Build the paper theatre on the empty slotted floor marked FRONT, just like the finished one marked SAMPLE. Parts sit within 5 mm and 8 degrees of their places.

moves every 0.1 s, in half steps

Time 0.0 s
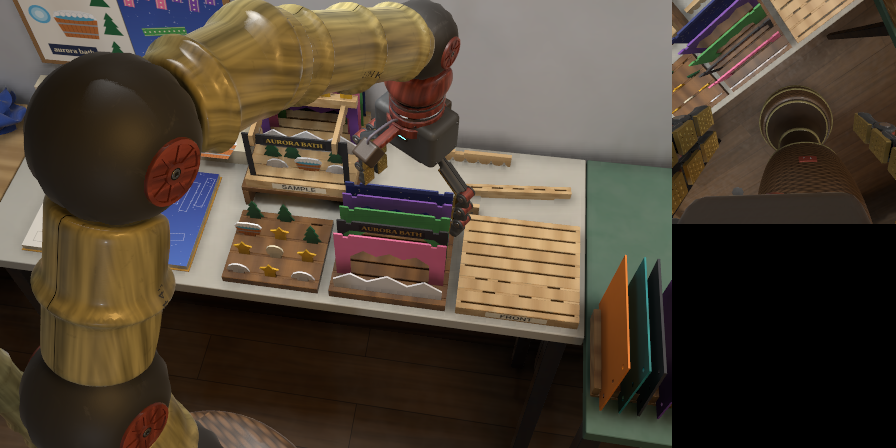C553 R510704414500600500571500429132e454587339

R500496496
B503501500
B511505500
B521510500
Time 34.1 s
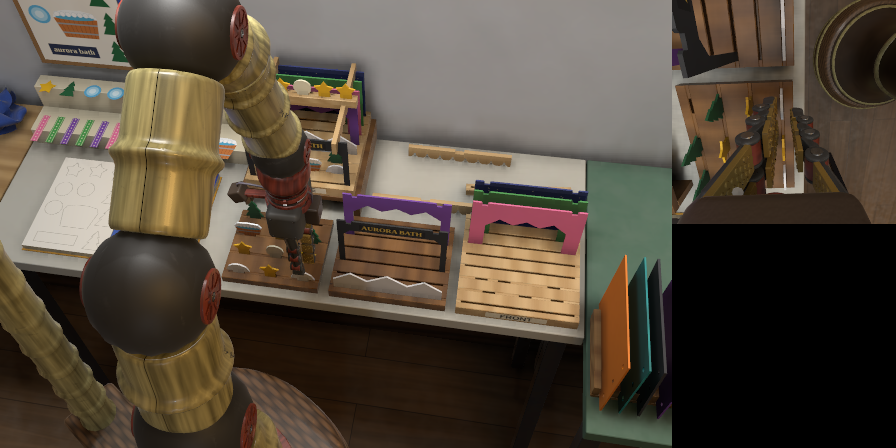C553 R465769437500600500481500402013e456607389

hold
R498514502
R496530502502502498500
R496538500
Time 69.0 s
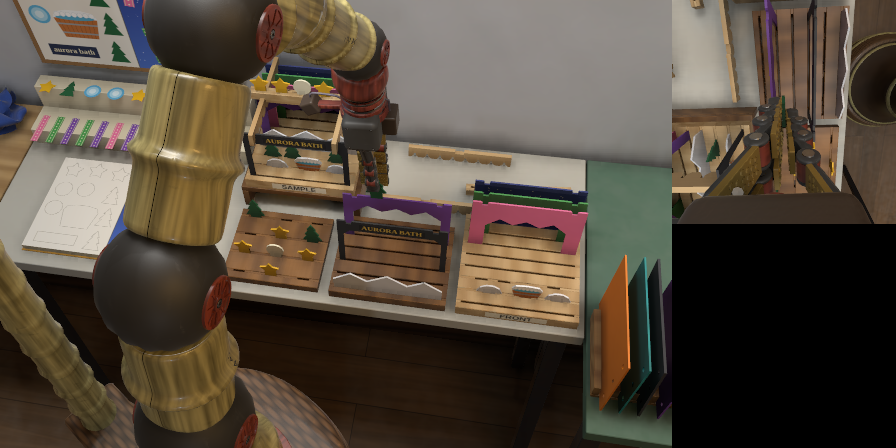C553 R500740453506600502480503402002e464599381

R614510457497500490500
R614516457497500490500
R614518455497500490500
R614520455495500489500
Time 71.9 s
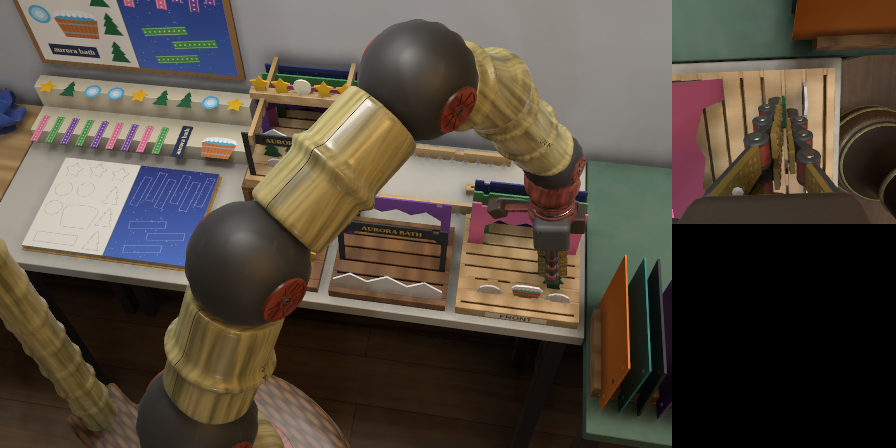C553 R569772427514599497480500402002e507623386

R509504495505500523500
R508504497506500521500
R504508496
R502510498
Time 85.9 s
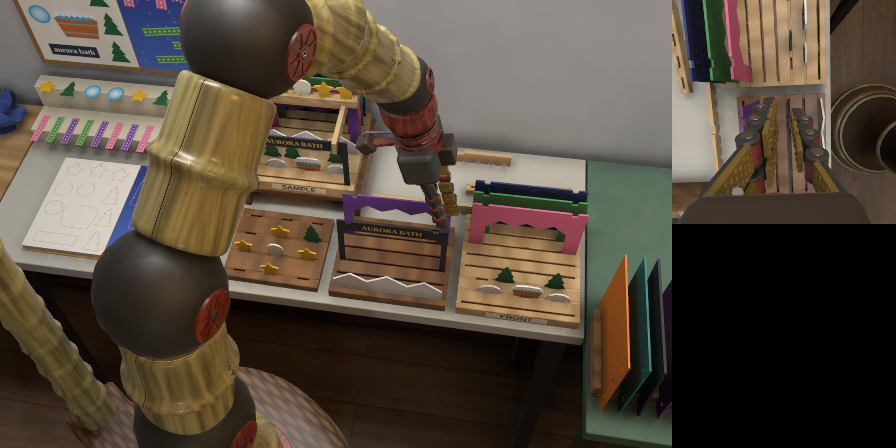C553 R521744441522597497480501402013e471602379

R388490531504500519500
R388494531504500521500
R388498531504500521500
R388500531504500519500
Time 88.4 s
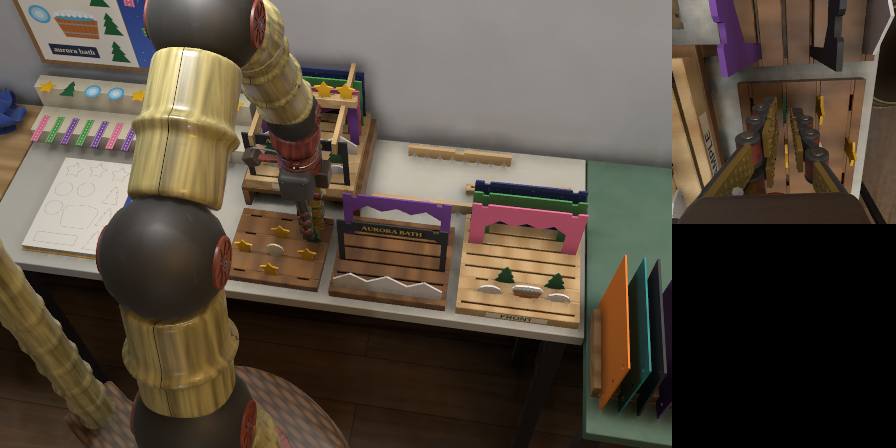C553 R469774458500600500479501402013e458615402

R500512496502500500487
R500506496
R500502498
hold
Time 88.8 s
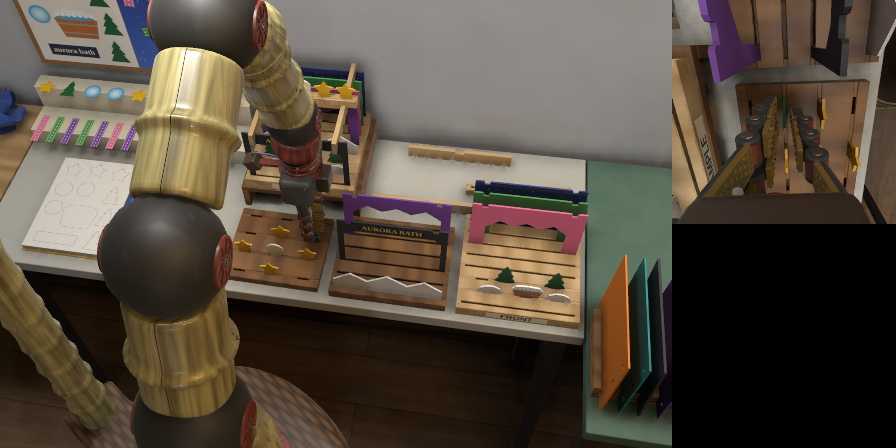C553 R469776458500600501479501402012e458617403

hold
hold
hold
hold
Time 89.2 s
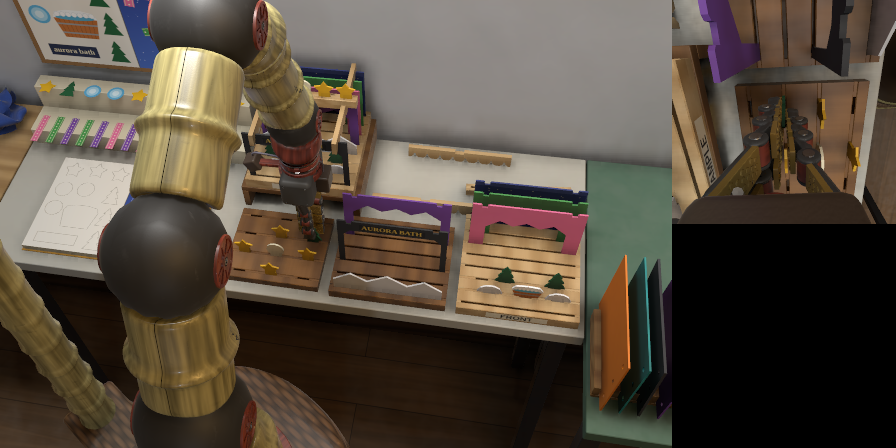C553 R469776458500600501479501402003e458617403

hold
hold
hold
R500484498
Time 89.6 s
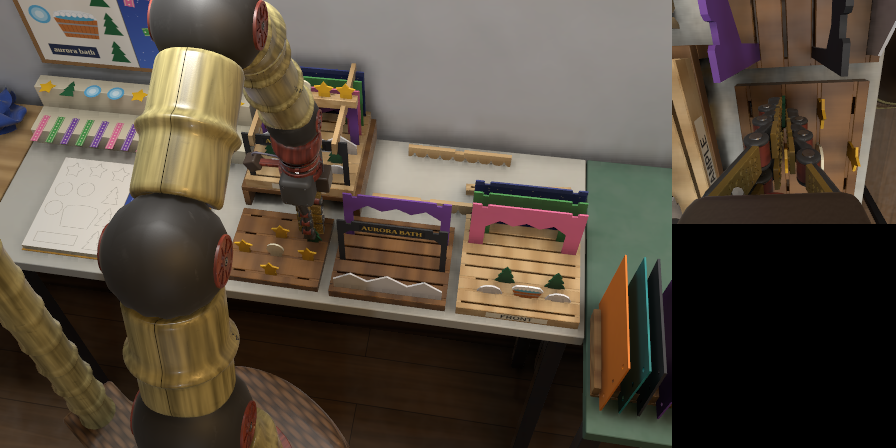C553 R469776458500600501479501402002e458617403

R500470498
R502450496
R505434494
R519412490
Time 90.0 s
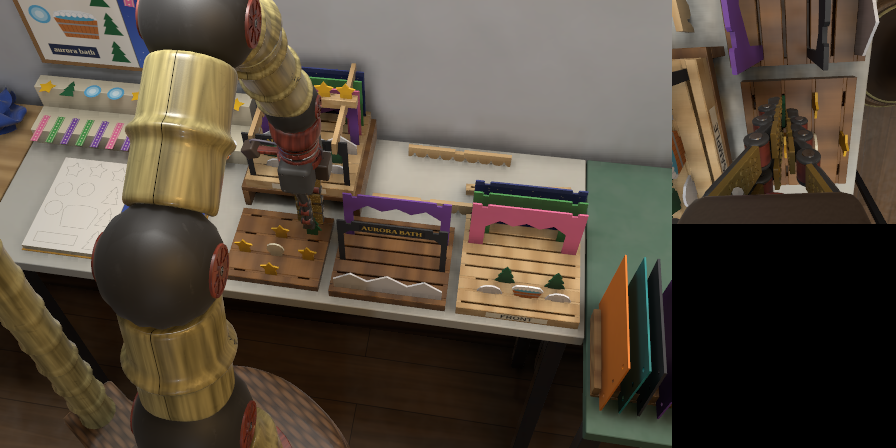C553 R470765458500600502479502402002e458612398

R536398486
R559400479498500498500
R578412473496500496500
R594432467497500494500
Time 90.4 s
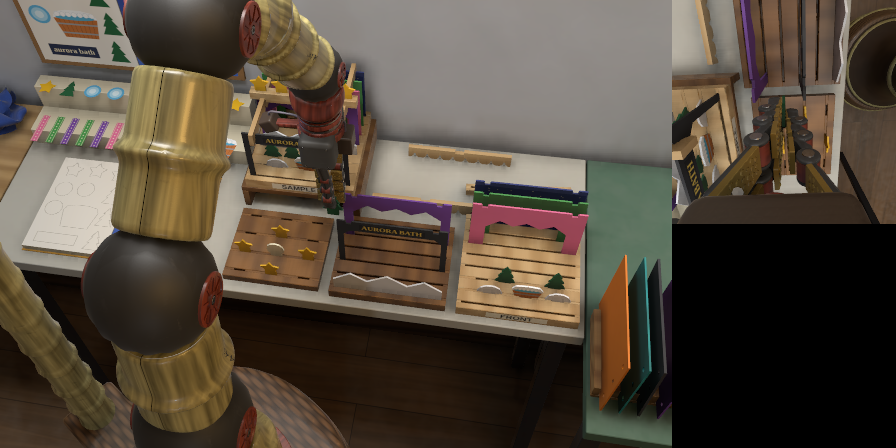C553 R482747453502600501479502402002e460602385

R605446464497500490500
R611462460495500487500
R613470461496500485500
R615478461496500485500
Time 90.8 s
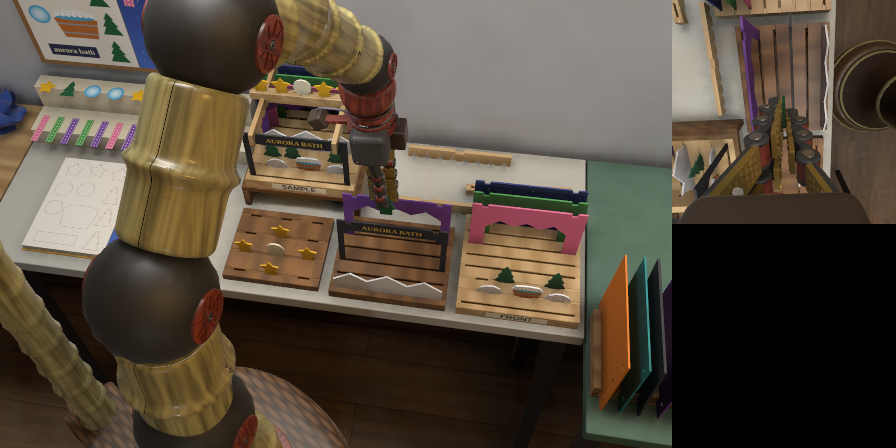C553 R504740446509600500480501402002e465599378

R615482459498500484500
R616494457498500486500
R613508459498500486500
R605536464497500490500
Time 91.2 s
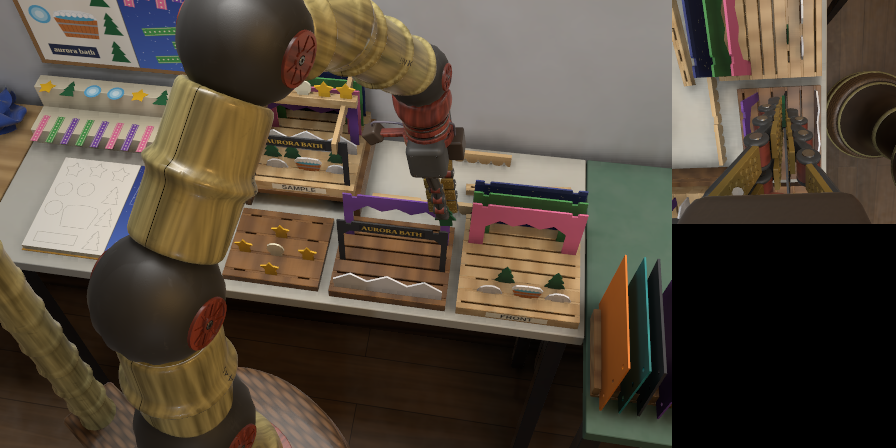C553 R526740438517599498479502402002e471599376

R590562468497500492500
R567588473
R546600481
R524598487500498496500
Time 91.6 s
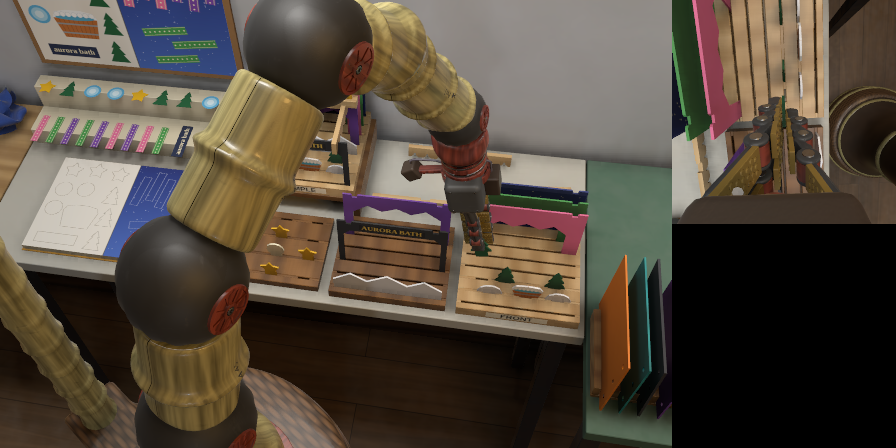C553 R539758434518598496479500402002e482608382

R511582493
R502556496
R500532496
R500512496
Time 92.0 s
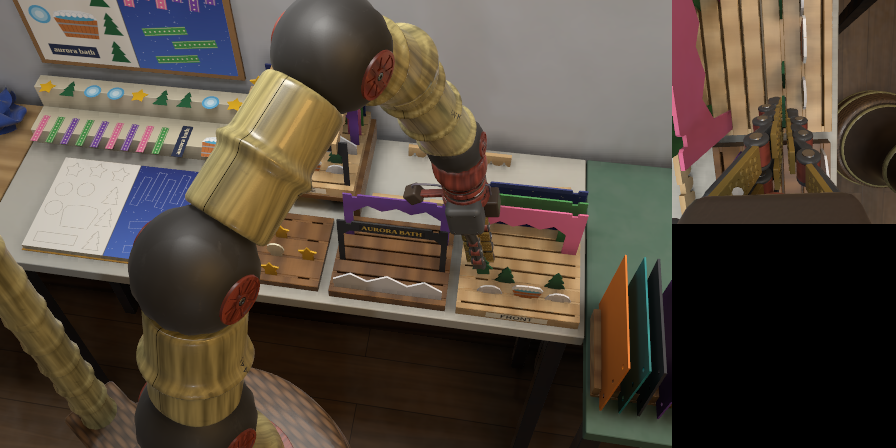C553 R539768434520598497480501402002e487615388

R500504496
hold
hold
hold
R500506498
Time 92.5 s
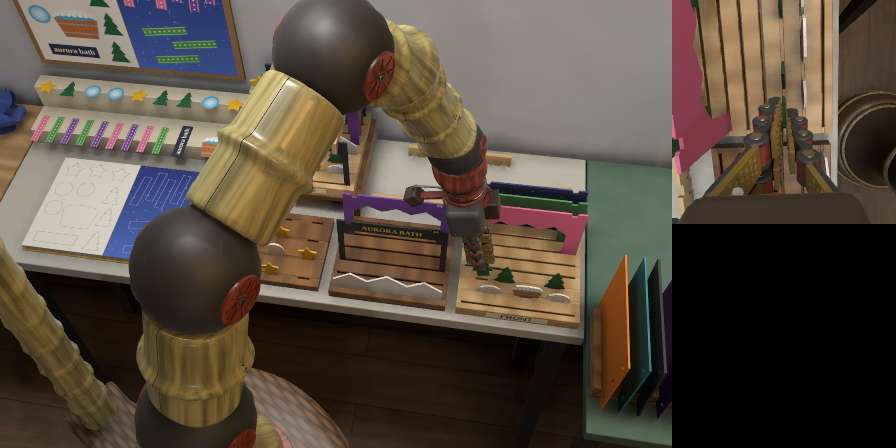C553 R540769433520598497480501402002e487615388

R500514496
R500516496
R500510498
R496504498
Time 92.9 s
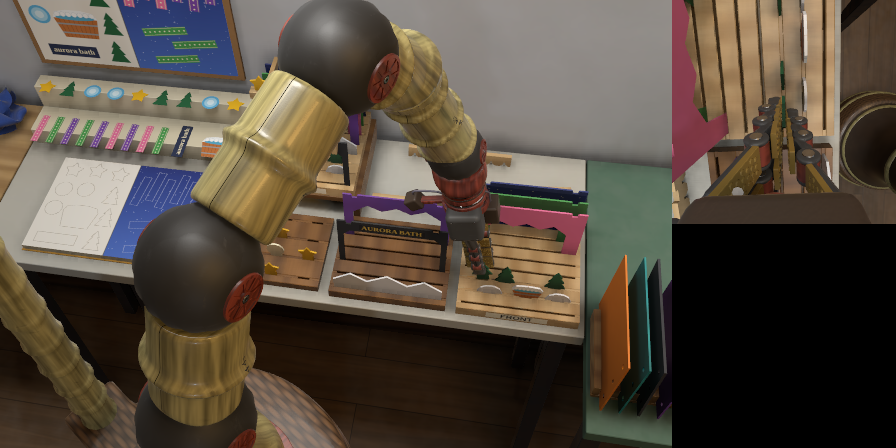C553 R540772433520598497480501402002e489617389

R494502499
R498498498502500504500
R502496498501500510500
R506498497504500519500
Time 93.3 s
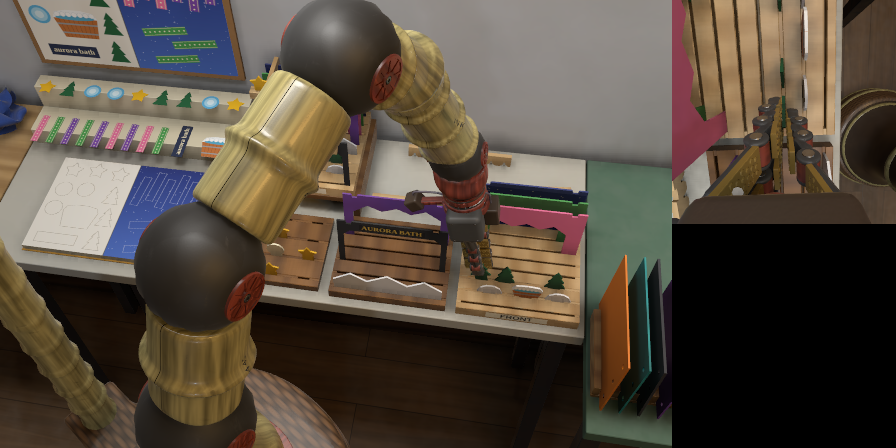C553 R539772433517599497480501402002e490617389

R509500495503500523500
R509504495505500523500
R508506497506500521500
R506510497
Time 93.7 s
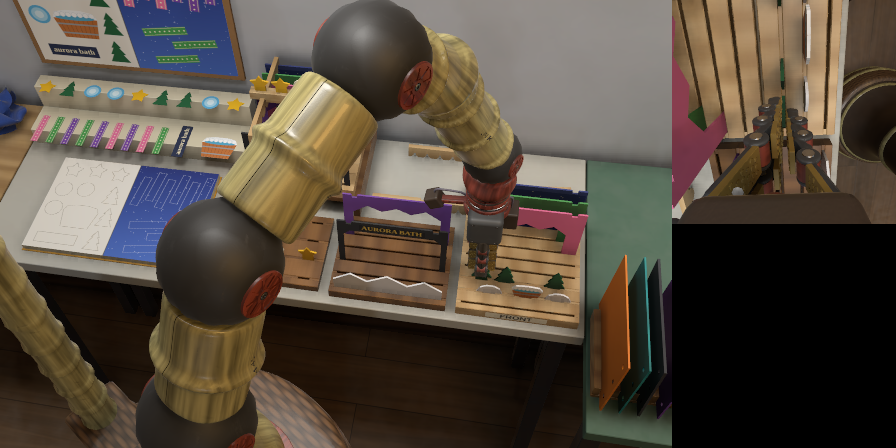C553 R541774433502600500480500402002e497619389

R502510496
R500506498
hold
hold
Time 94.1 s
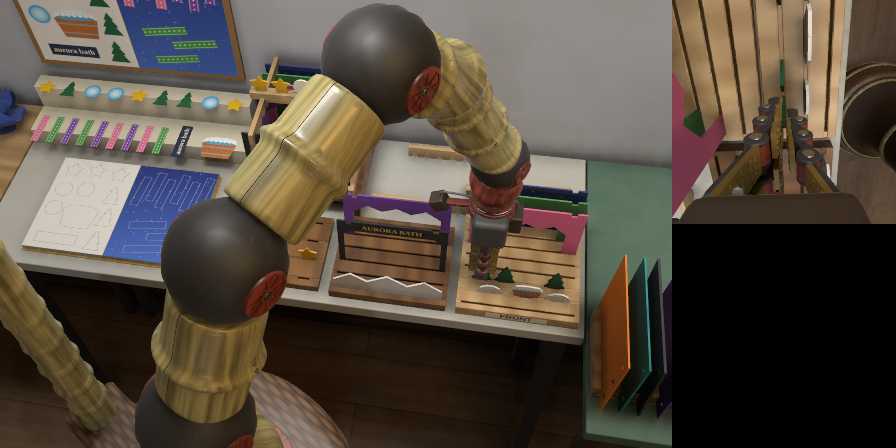C553 R541775433500600501480501402002e498620389

R500500498500500502510
R500500498500500500507
hold
hold
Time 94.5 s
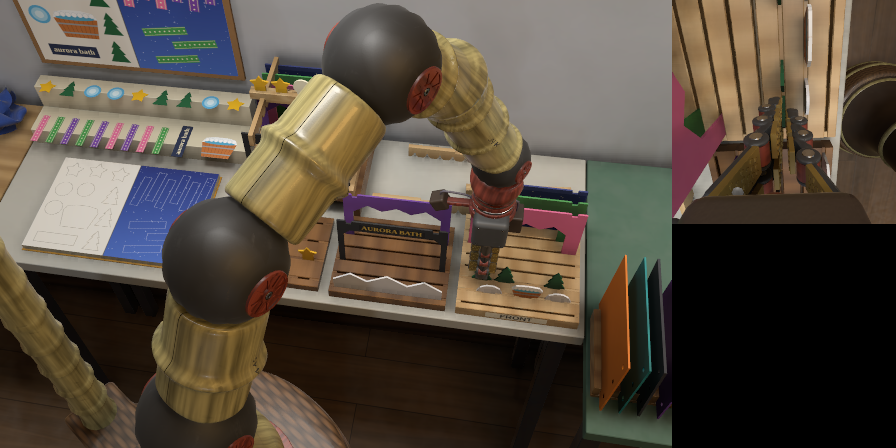C553 R541775433500600500480500402004e498620389

hold
hold
R500484496
R500464496
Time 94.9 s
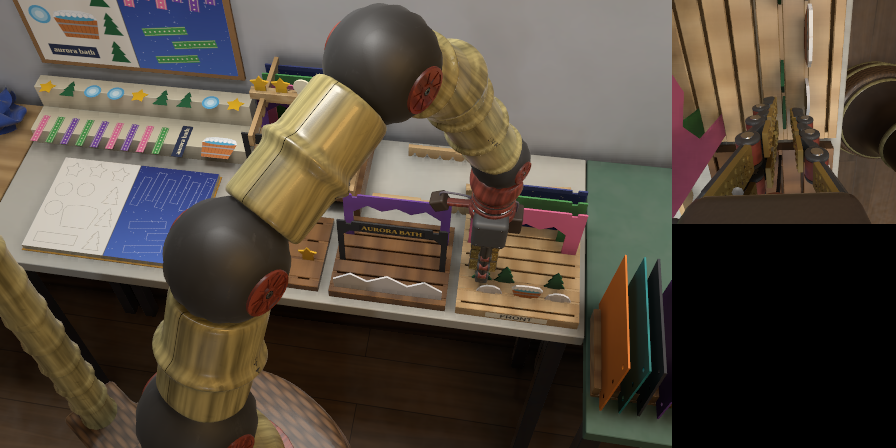C553 R541775433500600500480500402013e498620389

R498432498
R492404497
R476390497
R454392497
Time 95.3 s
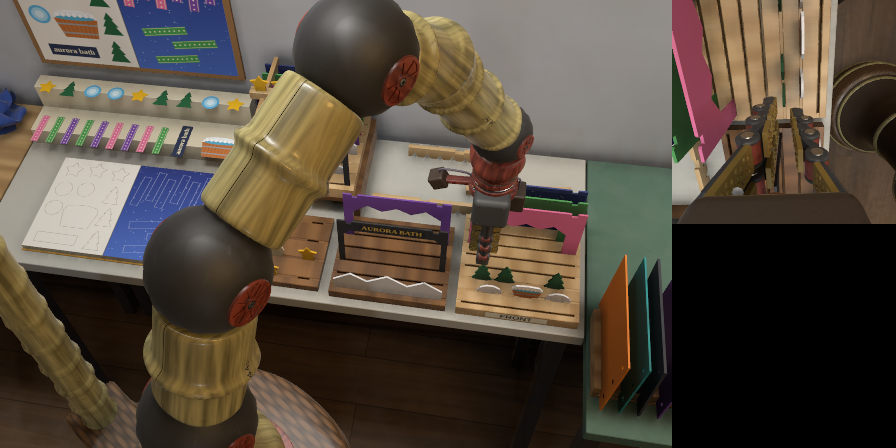C553 R540759433501600501480501402013e491610382

R426412496
R404436495
R388464495
R382484495500500502500
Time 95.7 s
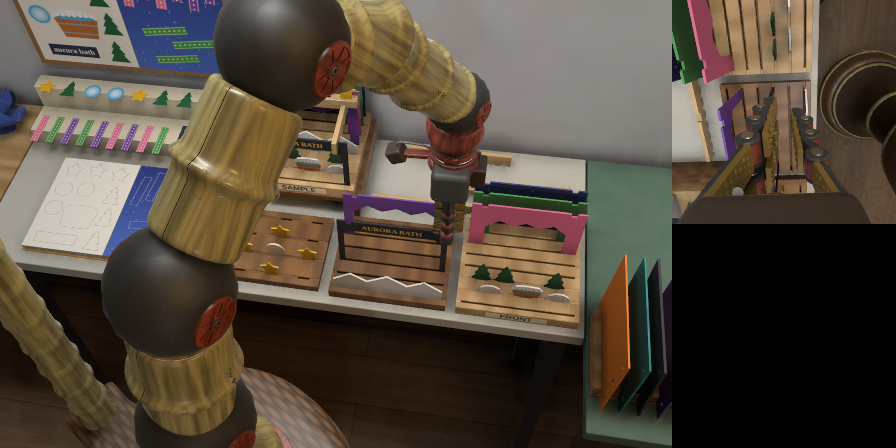C553 R522745433501600501480501402013e476600375

R378502492
R380514492
R384530493500500502500
R394550494
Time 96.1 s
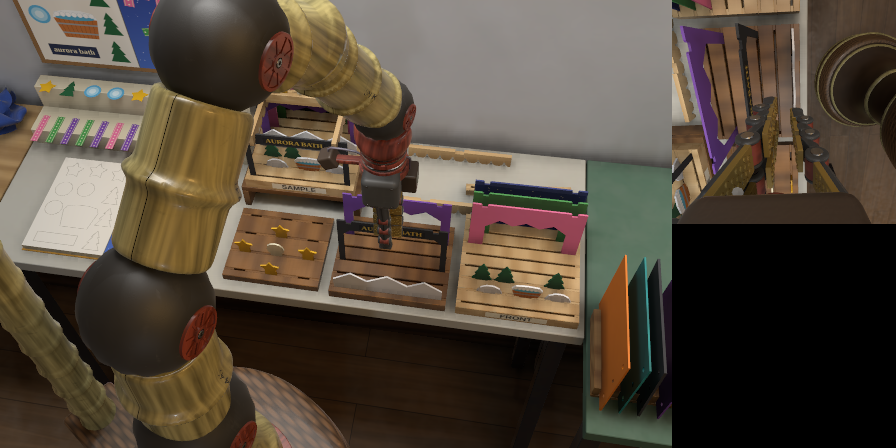C553 R502747433501600501480501402013e466598373

R414564494
R444570496
R470560497
R486544496
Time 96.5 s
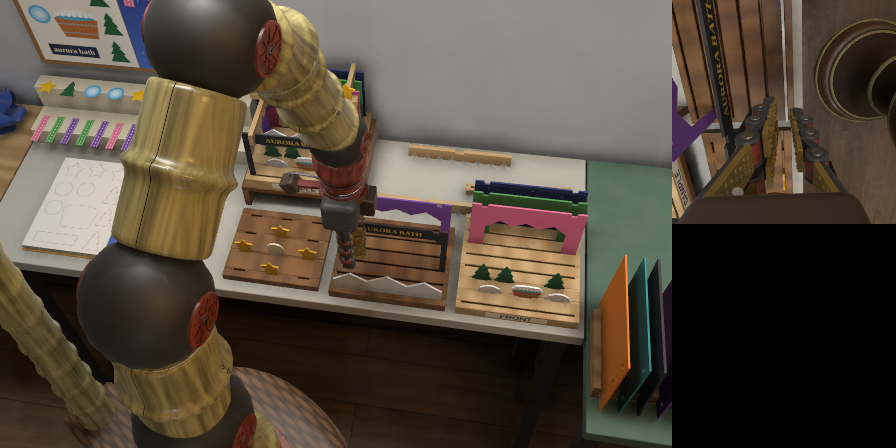C553 R486761432501600500480500402013e464602381

R496522498
hold
R498500496
hold
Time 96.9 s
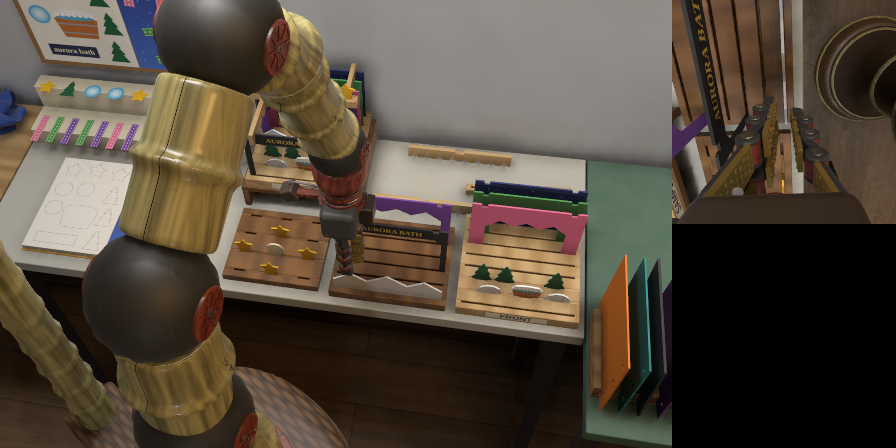C553 R486764432501600501480501402013e465604383

hold
R500506498
R500516496
R500530496
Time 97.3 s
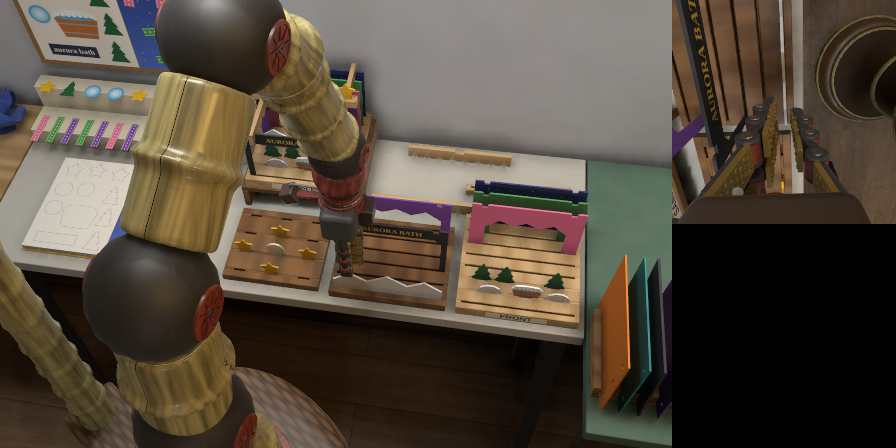C553 R486766432500600501480501402013e466605384

R500534496
R500530498
R500518498502500500487
R500508498
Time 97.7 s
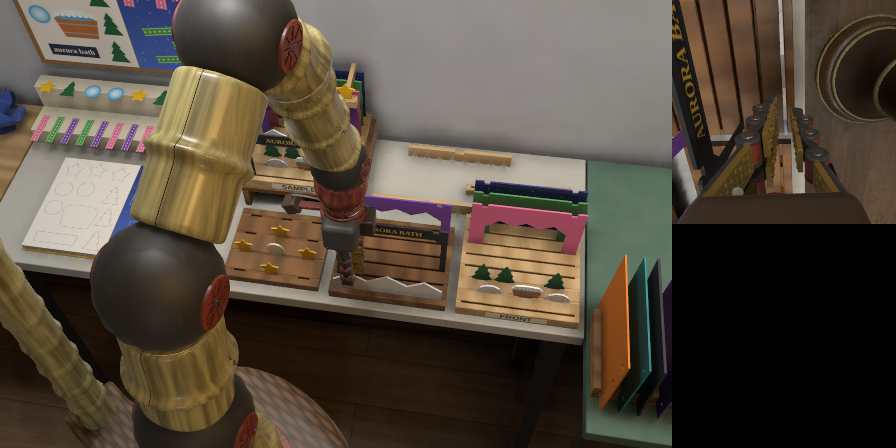C553 R486772432500600501480501402013e467609388

R498502496
hold
R500498498
hold
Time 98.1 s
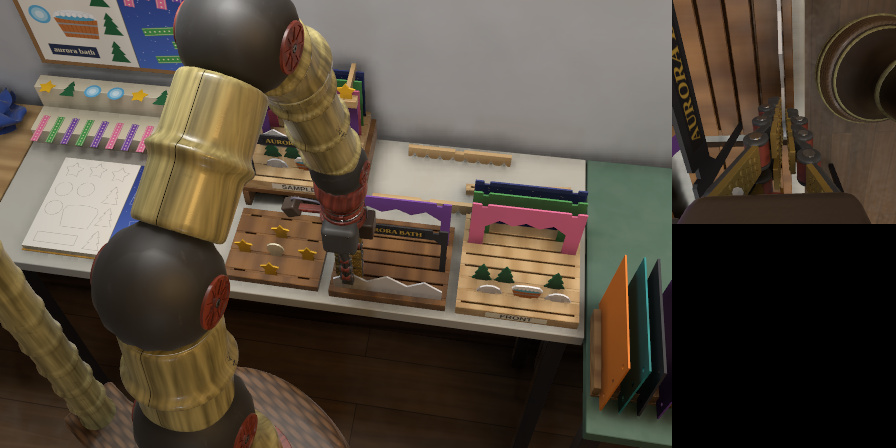C553 R486773432500600501480501402003e468609389

hold
hold
hold
R500486498
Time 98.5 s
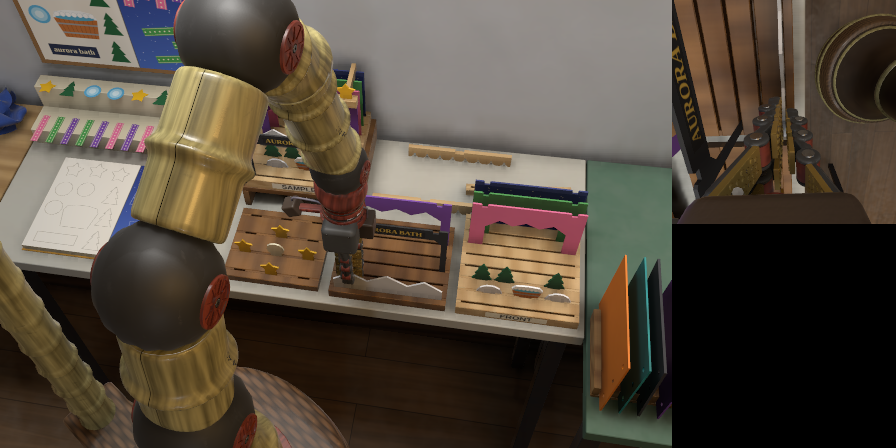C553 R486773432500600501480501402002e468609389

R500472498
R502452498
R508436497
R524418499
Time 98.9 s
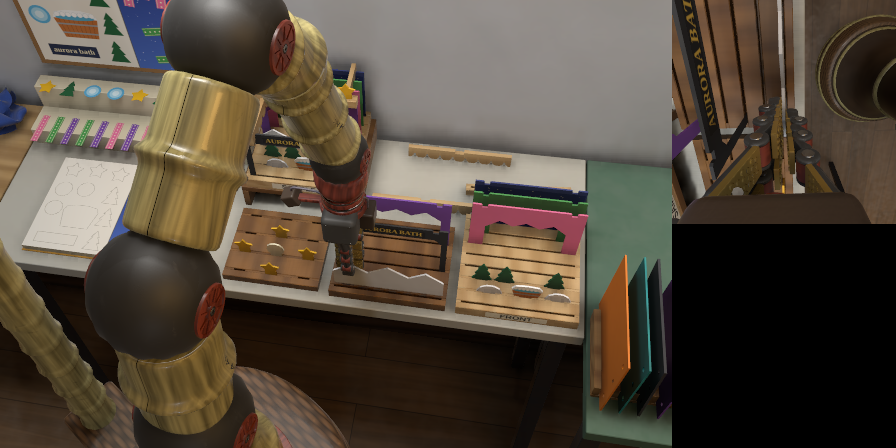C553 R486765432500600502480502402002e466605383

R544406501
R568406506498500498500
R584416508
R595430511
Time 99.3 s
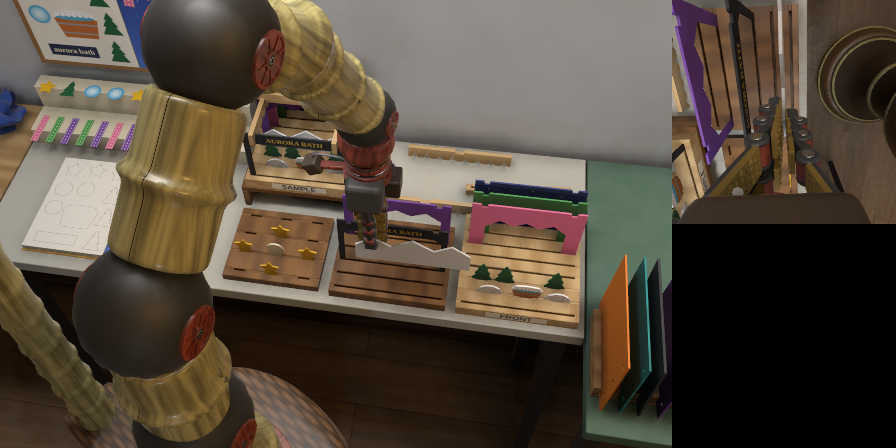C553 R498747433501600502480502402002e466598373

R602438510498500498500
R608446510
R610456509498500496500
R610476509498500496500
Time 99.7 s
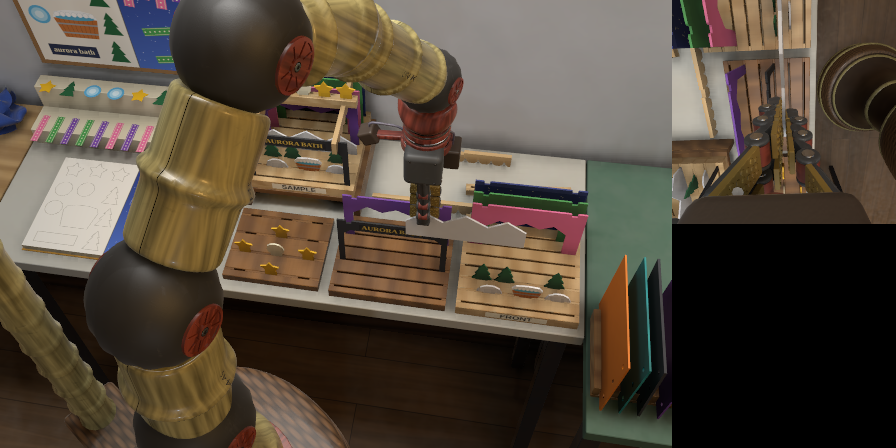C553 R519737436501600501480501402002e472597372

R604500508498500496500
R592534508
R574566506
R550594504
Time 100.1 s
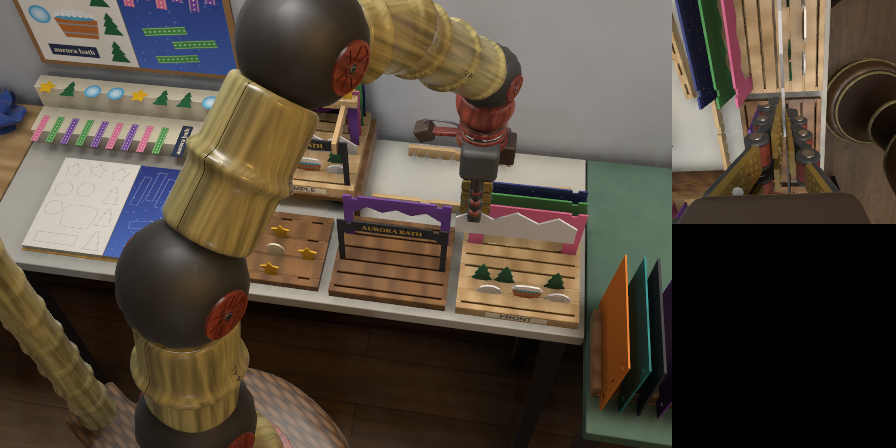C553 R537742437502600500480500402002e484603378

R532604502
R516596498
R506578497
R502552496
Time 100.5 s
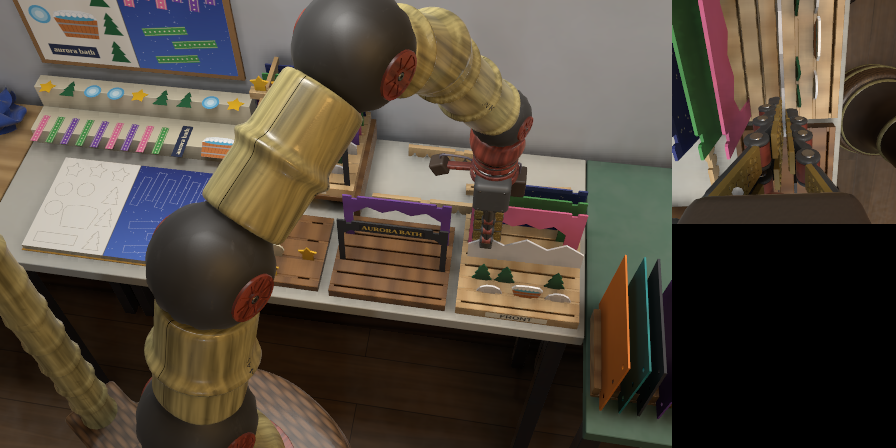C553 R542761438503600500480500402002e492613386

R500532496
R500512498
hold
hold
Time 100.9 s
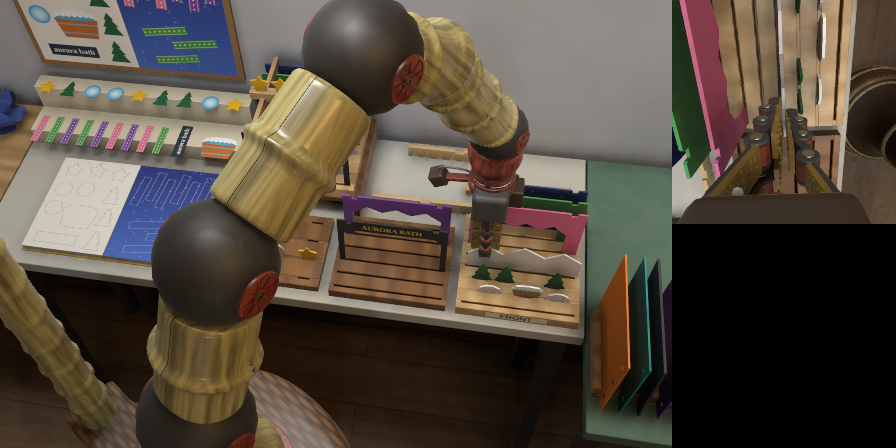C553 R542766438503600500480501402002e494616388

hold
R500502502
R501508506
R502510504
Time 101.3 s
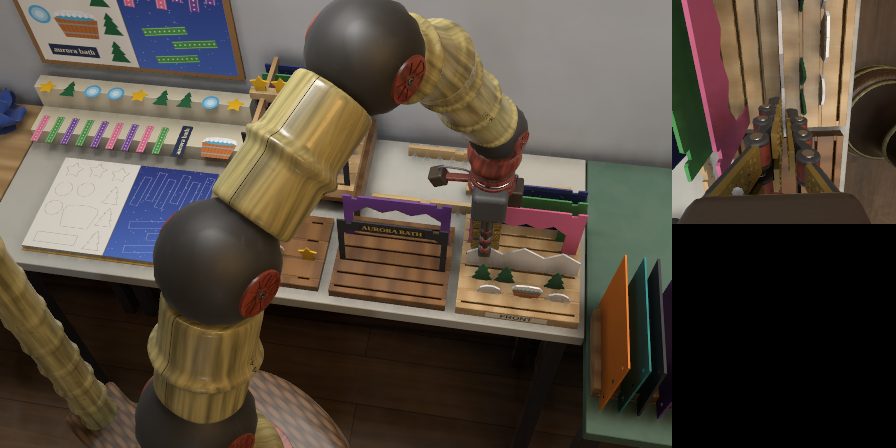C553 R542767439503600500480501402002e494617389

R502508500
R500506498
R498506498
R496504498500500498500
